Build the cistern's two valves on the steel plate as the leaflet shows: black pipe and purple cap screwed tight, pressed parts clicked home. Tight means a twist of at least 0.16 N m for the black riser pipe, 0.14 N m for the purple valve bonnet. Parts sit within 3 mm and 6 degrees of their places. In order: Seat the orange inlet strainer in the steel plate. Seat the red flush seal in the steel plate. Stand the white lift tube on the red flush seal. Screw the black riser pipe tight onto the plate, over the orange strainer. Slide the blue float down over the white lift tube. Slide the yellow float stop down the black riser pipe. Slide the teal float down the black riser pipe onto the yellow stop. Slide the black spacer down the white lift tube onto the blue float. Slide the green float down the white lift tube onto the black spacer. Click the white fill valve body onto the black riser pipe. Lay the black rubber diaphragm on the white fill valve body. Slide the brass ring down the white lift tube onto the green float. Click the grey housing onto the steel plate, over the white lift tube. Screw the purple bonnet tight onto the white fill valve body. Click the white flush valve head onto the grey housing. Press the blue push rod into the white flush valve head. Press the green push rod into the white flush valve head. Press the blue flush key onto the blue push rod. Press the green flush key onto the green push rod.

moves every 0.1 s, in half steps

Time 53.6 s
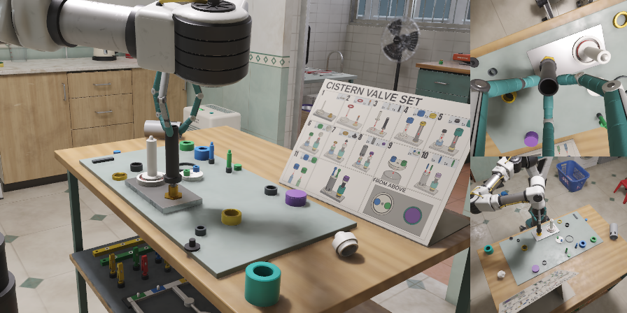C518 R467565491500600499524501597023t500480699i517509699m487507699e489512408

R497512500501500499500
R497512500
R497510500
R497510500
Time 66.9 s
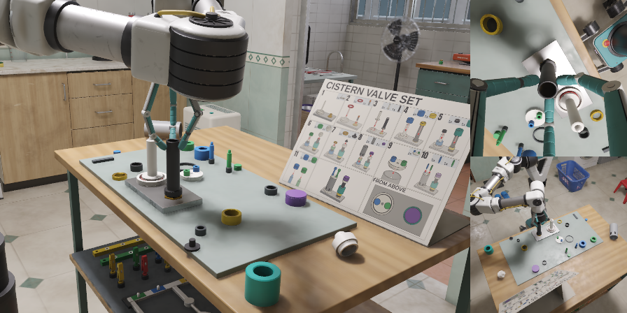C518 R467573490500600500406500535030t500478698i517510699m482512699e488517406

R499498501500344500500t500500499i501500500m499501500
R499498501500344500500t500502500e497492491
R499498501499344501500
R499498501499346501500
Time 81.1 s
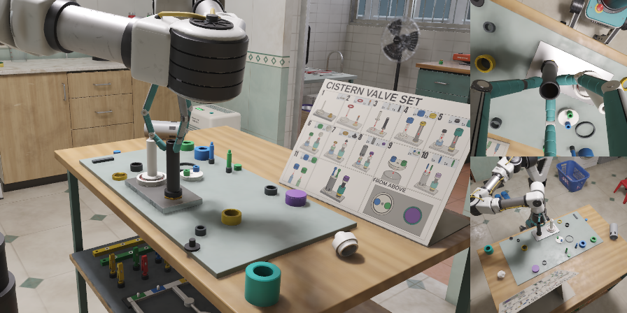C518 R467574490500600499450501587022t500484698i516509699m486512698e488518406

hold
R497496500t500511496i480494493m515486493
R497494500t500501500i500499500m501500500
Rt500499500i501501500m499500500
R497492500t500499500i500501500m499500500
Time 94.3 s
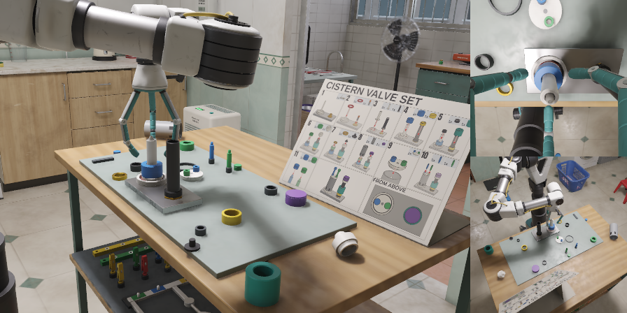C518 R452582512500600500511500401068t500460699i535520699m465520699e494517436

R509380489
R526398473
R551424452
R579452426
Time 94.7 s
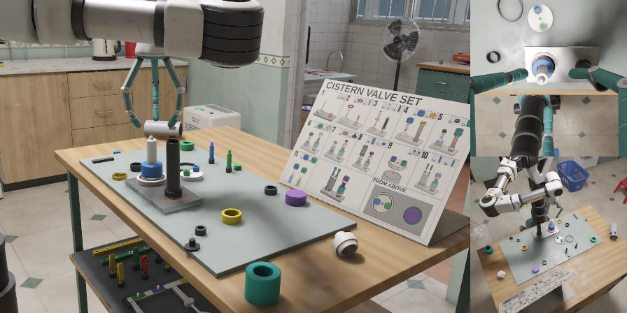C518 R456564509500600500511499401068t500459699i535520699m465520699e494509432

R598478408501500501500
R611500396
R614518393
R614532396
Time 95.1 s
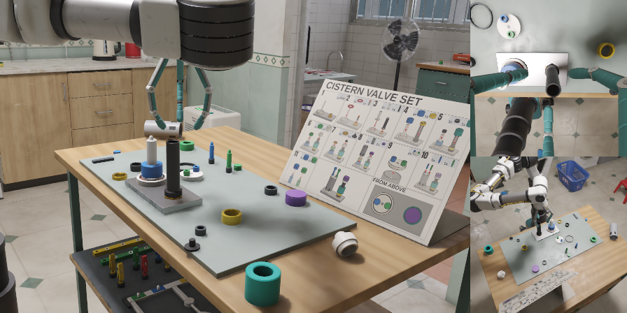C518 R473563493499600500511501401068t500459699i535520699m465520699e489507408

R611544399
R606560403
R598578408
R582598423
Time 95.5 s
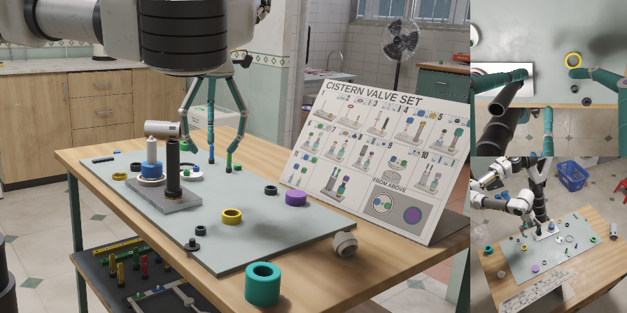C518 R491572477499600500511500401068t500459699i535520699m465520699e481507390

R563612441
R541610462
R521598478
R507572490
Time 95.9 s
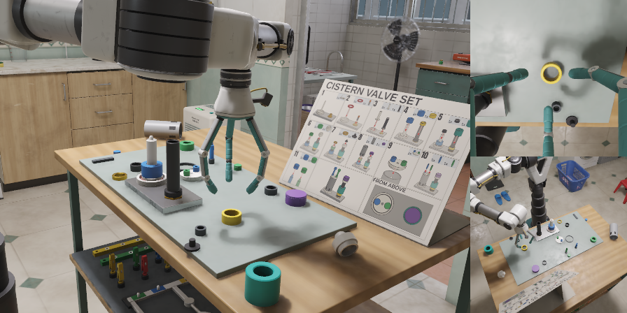C518 R499590469499600500511500401068t500459699i535520699m465520699e477508384

R499550496
R497526500
hold
hold
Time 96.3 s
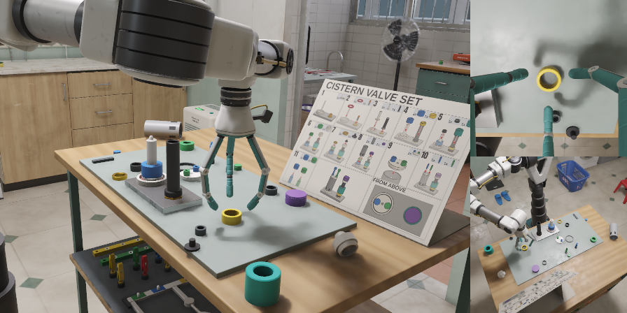C518 R500597469500600500511500401068t500459699i535520699m465520699e477509384

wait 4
R497496503
hold
hold
hold
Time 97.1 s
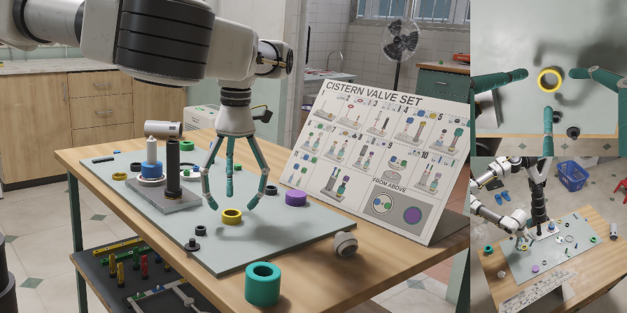C518 R500597469500600500511500401068t500459699i535520699m465520699e477510384

R497510500t500502500i498499500m502499500
R497524500t500504500i496498500m504498500
R497532500t500504500i496498500
R497532500t500504500i496498500m504498500
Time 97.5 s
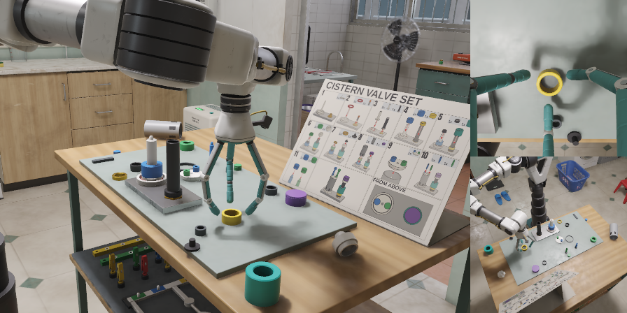C518 R500600469500600500511500401060t500463699i531518699m468518699e477510385

R496524498500502500500t500504500i496498500m504498500
R497518500t500504500i496498500m504498500
Rt500504500i496497500m504498500
Rt500504500i496497500m504498500
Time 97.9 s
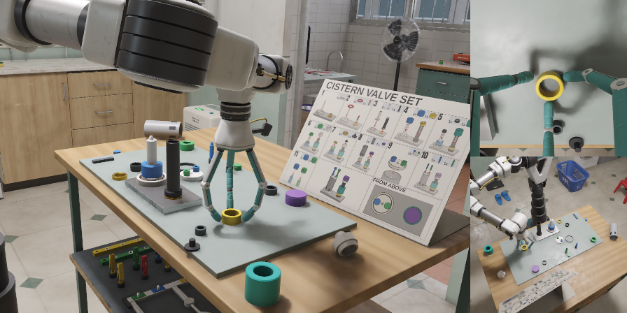C518 R500604469500600500510500400049t500469699i526515699m473515699e477511385

Rt500504500i496497500m504498500
Rt500504500i496498500m504498500
Rt500504500i496498500m504498500
Rt500504500i496498500m504498500
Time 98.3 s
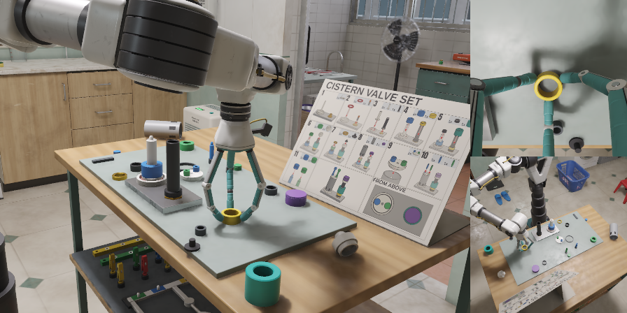C518 R500604469500600500510500400039t500474699i522513699m477513699e477511385

Rt500504500i500501500m499500500
Rt500504499i494497498m505497498
R496498498499498499500t500508497i487492496m513493496
R496496498t500512496i482488494m519489494
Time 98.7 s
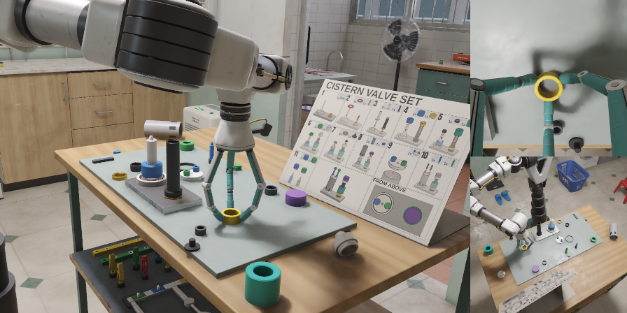C518 R500604469500600500510500401036t500476699i521512699m478513699e477511385

hold
R497482500i483491494
R497462500m517491495
R491428505
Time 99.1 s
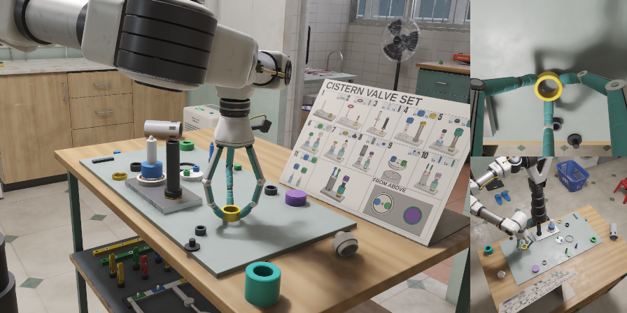C518 R500601469500600500511500401036t500476698i520512699m478512699e477511385

R480394514
R460370527e504476502
R439358538e511476512
R418364553
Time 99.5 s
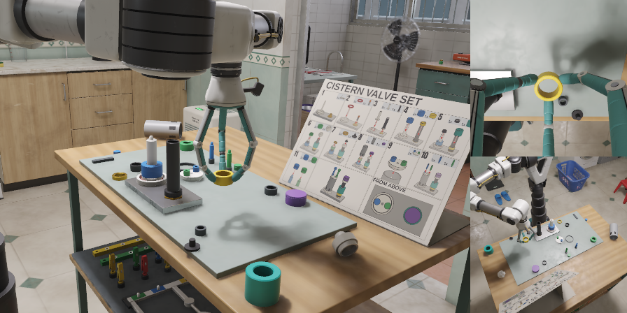C518 R494581473501600500511500401036t500476698i520512699m478513699e478507385

R400376563
R392392569
R387410570
R396438565
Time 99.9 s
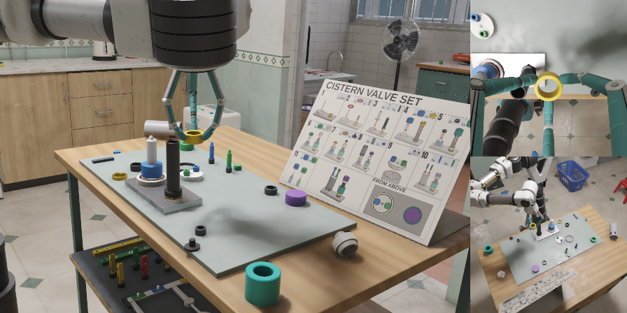C518 R477564484501600500511500401036t500476698i520512699m478513699e484506396

R411474554
R435504539
R461522523
R481524509501500501500
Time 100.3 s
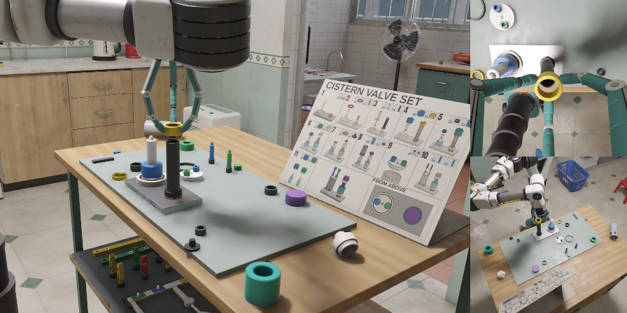C518 R467564490501600499511499401036t500476698i520512699m478513699e489507407

hold
hold
R497500500
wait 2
R497500500
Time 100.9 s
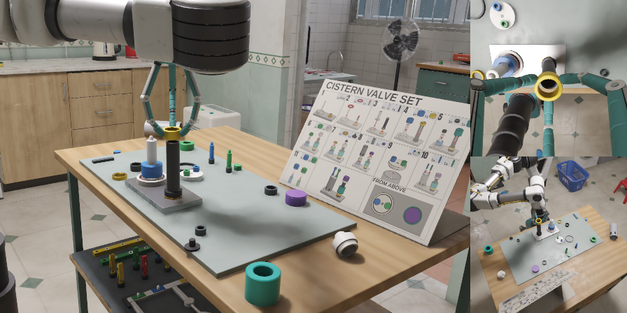C518 R467566490500600500511500401036t500476698i520512699m478513699e489508406

R500504500
R500508500
R499508501
R497508500
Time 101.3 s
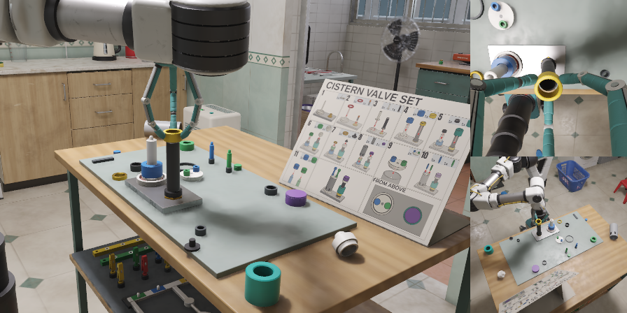C518 R467567490500600500511500401036t500476698i520512699m478513699e489509406

R496508501
R497508500
R497508500m518492494
R497506500
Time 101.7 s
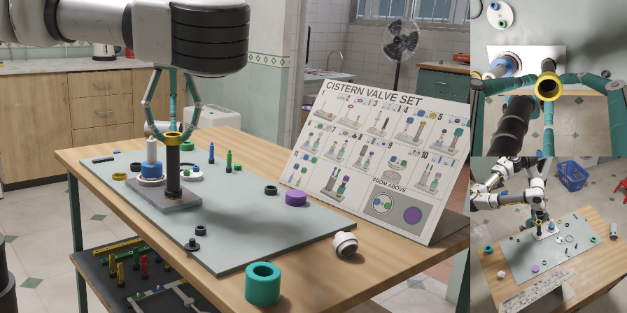C518 R467569490500600500511500401036t500476698i520512699m479513699e488509406

hold
hold
hold
R497518500
R497540500e493506487
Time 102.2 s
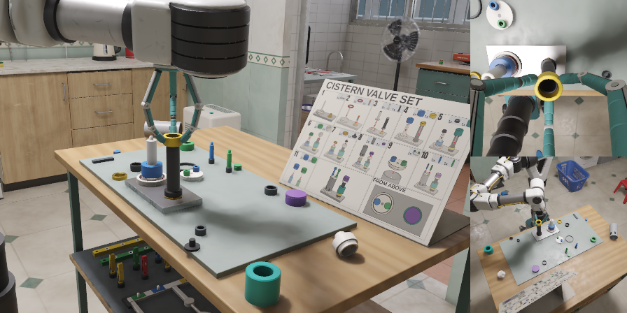C518 R467570490500600500511500401036t500476698i520512699m479513699e488510406

R497564500e493510484
R496578501
R497586500
R497586500
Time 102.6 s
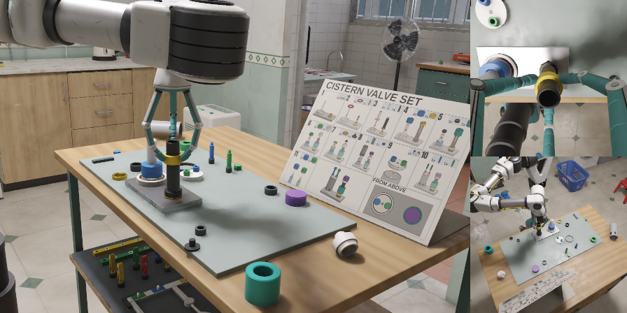C518 R467581490500600500511500401036t500476698i520512699m479513699e488512405

R497578500
R497564500
R496548501
R497532500
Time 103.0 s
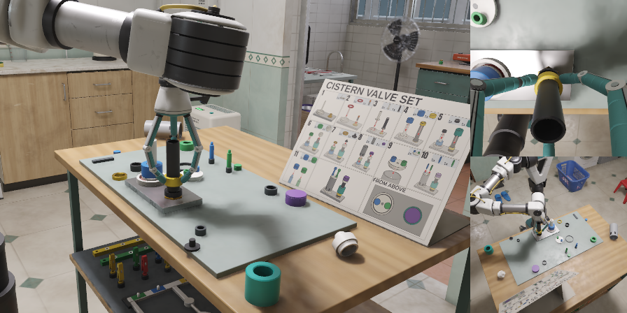C518 R467593490500600500511500401036t500476698i520512699m479513699e487516405

hold
R497506500
hold
Ri482492494m518490494
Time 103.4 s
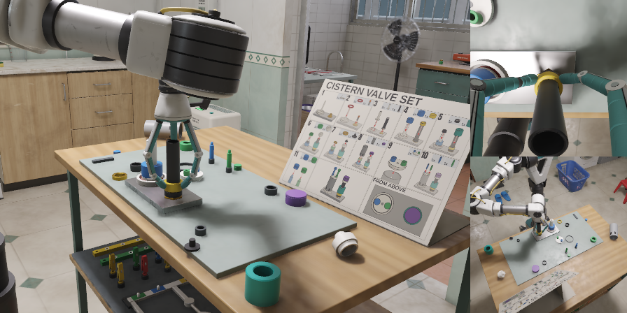C518 R467595490500600500511500401036t500476698i520512699m479513699e487517405

hold
hold
Rt500505499i491495498m509495498
R497496500t500499500i500499500m501500500
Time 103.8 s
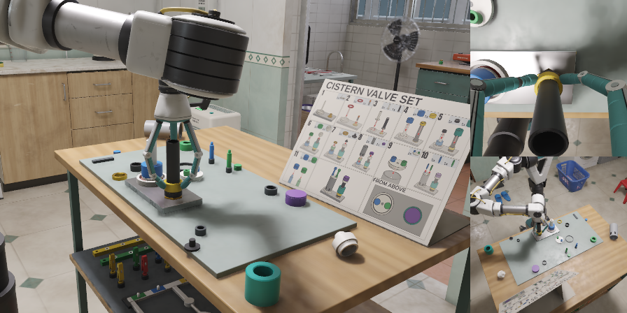C518 R467596490500600500511500401036t500476698i520512699m478513699e487517405

R497494500i501500500m500501500
R497492500t500499500i501501500m499501500
R497492500t500498500i501501500m499501500
R497488500t500497500i502501500m498501500
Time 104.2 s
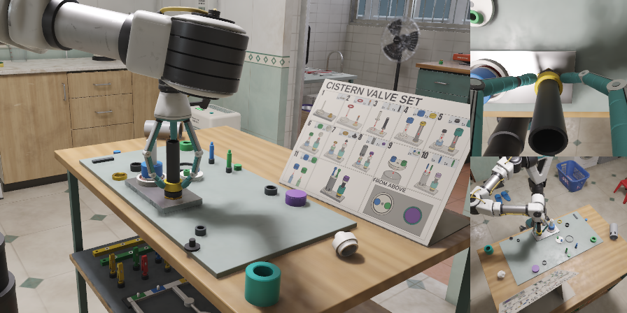C518 R467595490500600500511500401041t500473699i522513699m476514699e487516404

R497472500t500491500i508505500m493504500
R497450500t500486501i513507500m488507500
R499414501t500483501i515509500m485508500
R499386501i511506500
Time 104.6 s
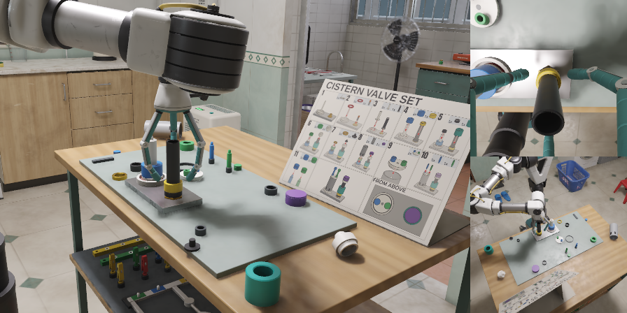C518 R467588490500600500511500401071t500458700i536521700m464521699e487515404

R497376500
R497380497m498501500
R503402489
R511426473
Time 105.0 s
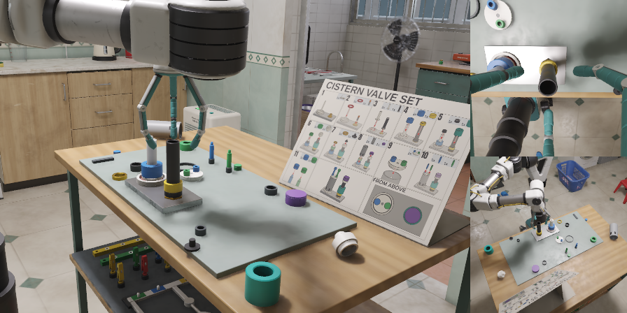C518 R467570490500600501511500401082t500453700i541524699m459524699e488509405

R529458443
R544486412
R560508386
R566522372
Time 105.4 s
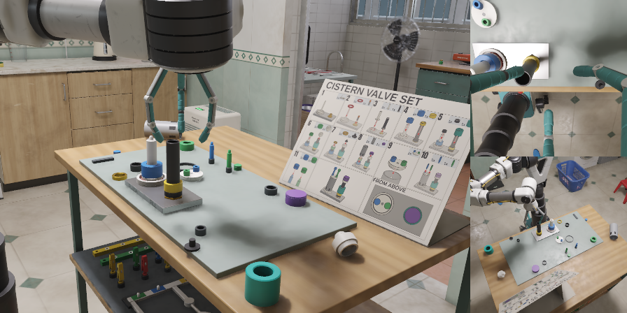C518 R474565478500600500511500401082t500453700i541524699m459524699e481506391

R571528365
R572532364
R574532362
R572532361e394470405
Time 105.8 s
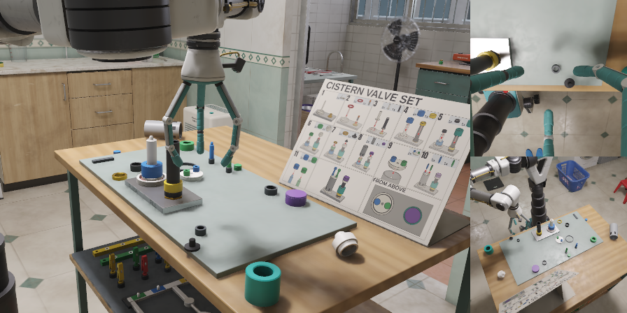C518 R486571456499600500511500401082t500453700i541524699m459524699e465501370

R574532359e401476420
R572532361e413476439
R572534361e424478451
R572534364e438484463
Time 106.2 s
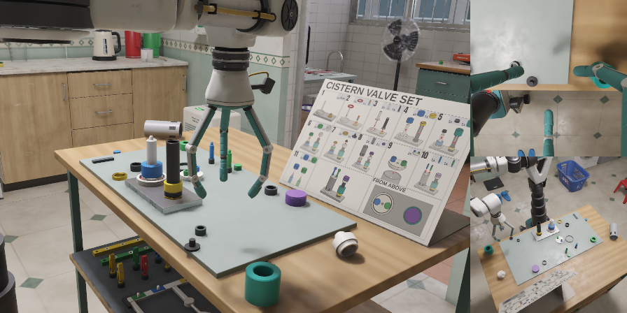C518 R498576434499600500511501401082t500453700i541524699m459524699e450496359

R571540368
R563550377
R551560400
R536562428
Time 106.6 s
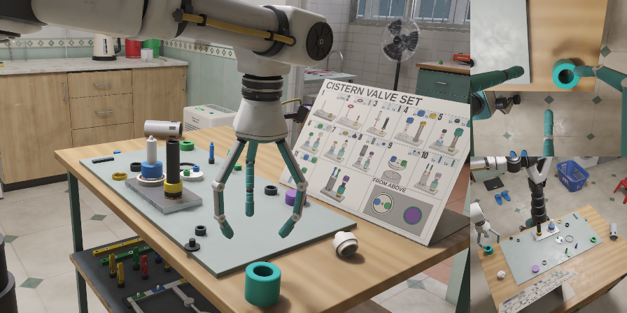C518 R509584414499600500511501401082t500453700i541524699m459524699e444495355

R520552457
R508540479
R502522493
hold
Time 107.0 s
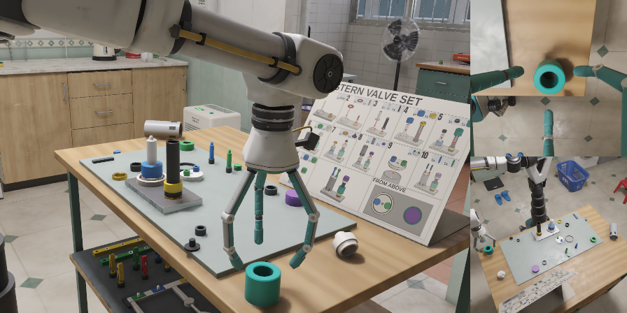C518 R512592408500600500511500401082t500453700i541524699m459524699e444495355

hold
hold
hold
R497514500t500505500i496498500m504498500
R497530500
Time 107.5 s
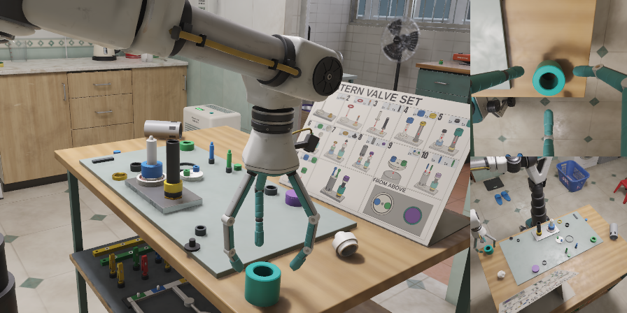C518 R512593408500600500511500401080t500454700i540523700m459523699e444495355

R497538500t500505500i496498500m504498500
R497536500t500505500i496497500m504497500
R497528500t500505500i496497500m504497500
R497520500t500505500i496497500m504498500
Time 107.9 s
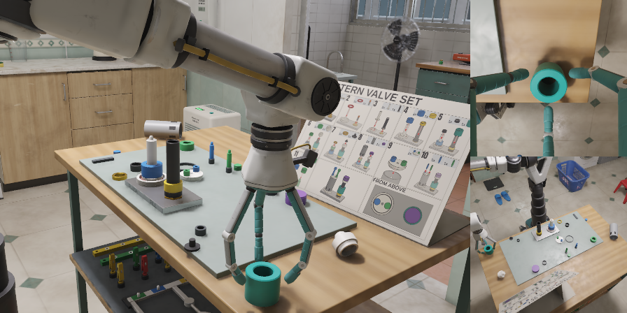C518 R512599408500600500511500401067t500461700i535520700m465520699e446495356

R499510501t500505500i495498500m504498500
Rt500505500i495498500m504498500
Rt500505500i495498500m504498500
Rt500505500i496497500m504498500
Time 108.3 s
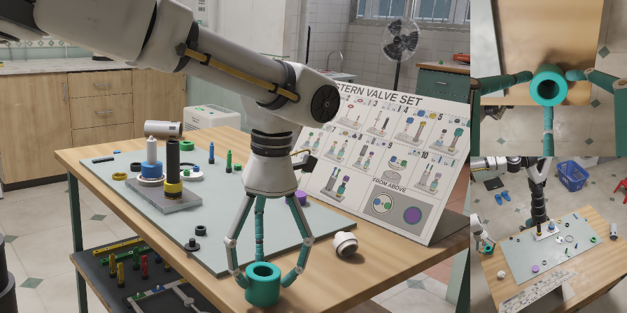C518 R512601408500600500511500401055t500468700i529517700m470517699e446495357

Rt500506500i496497500m504498500
Rt500501500i500499500m504497500
R496486501t500504499i495497499m505497499e500510500
R496468501t500510497i488493496m511493497
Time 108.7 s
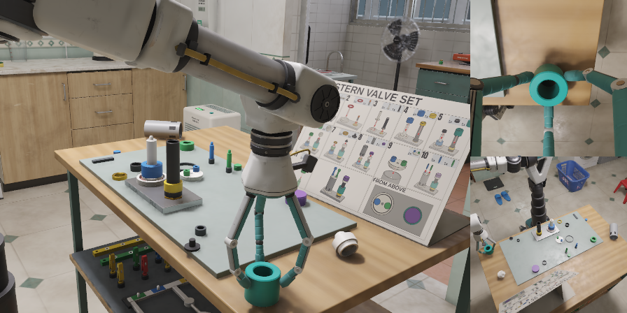C518 R512601408500600500511500401051t500470700i528516700m472516700e446495356

R490438515t500515496i481489494m517490495
R478410535m517489495
R464396564
R449396589
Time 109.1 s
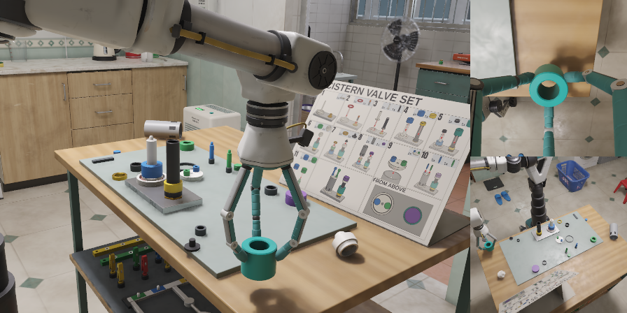C518 R510589412500600500511500401048t500471699i526516699m473516699e444495355

R439408610e522506512
R431422622e538516520
R428432628
R425440631
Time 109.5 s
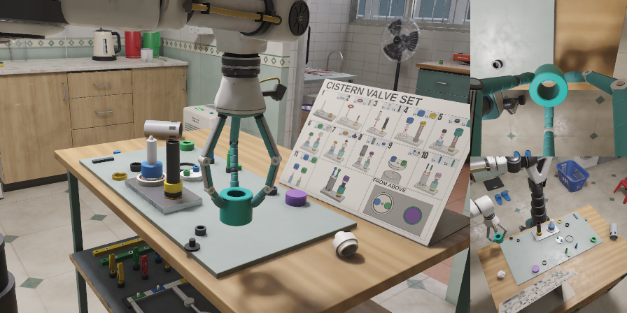C518 R500576430501600500511500401048t500471699i526516699m473516699e448496358

R424444632
R424448635
R424448635
R424448635
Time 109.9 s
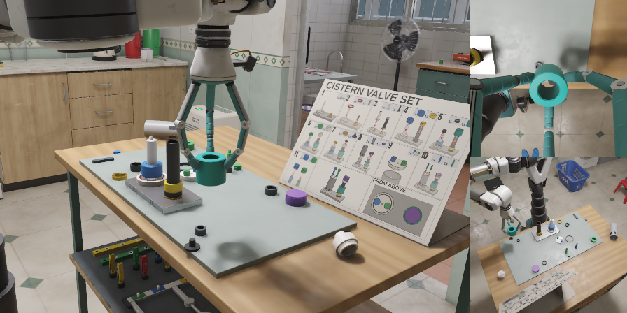C518 R488567452501600500511500401048t500471699i526516699m473516699e462499368

R422446633
R422446633
R425450628i484488496
R430458621e581510633
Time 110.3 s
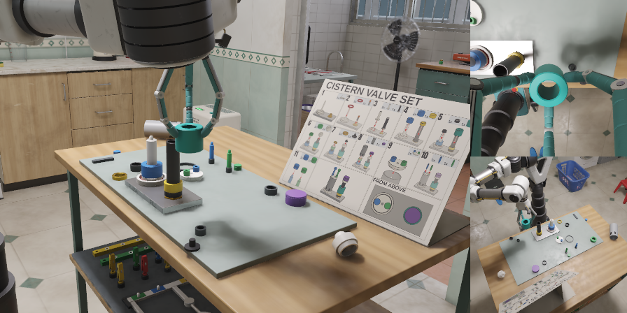C518 R476559474500600500511500401048t500471699i526516699m473516699e479504388

R439472604e561504618
R449494583e542504592
R463512557e525512559
R478522532
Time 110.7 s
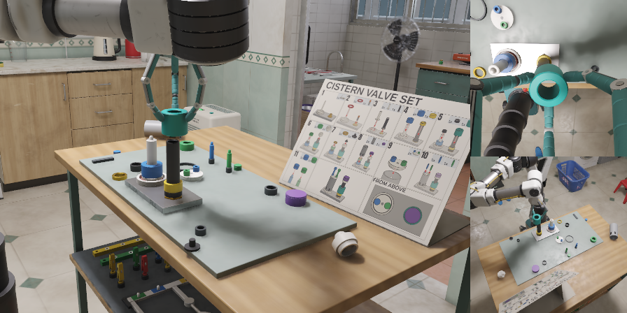C518 R468557489500600500511500401048t500471699i526516699m473516699e489505406

R490522512
hold
hold
hold
